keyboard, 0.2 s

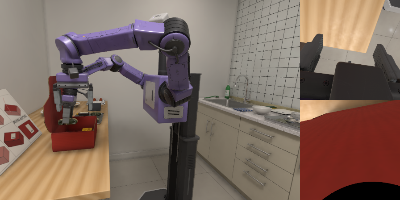R -402 246 751, -10 99 -12, -27 9 96, 61. L -268 134 559, -2 100 8, 96 0 28, 94. Base. Camera 379, 1 18 98, 100 -3 0

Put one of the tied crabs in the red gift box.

R> a1 f31 s6 x4
